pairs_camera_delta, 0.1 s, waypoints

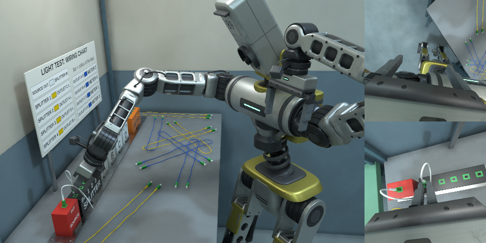R -345 211 1095, -54 75 39, 12 -39 91, 8. L 268 -11 874, -7 92 39, -50 -37 78, 110. Base. Camera 726, -3 -92 -39

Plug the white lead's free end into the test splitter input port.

R: position x=+3 y=+7 z=+2 grip=-8 | L: position x=+0 y=+0 z=+0 rotation rx=+0.0 ry=+0.2 rz=-0.5 | base forward=-1 left=+0 turn_left=+0.0
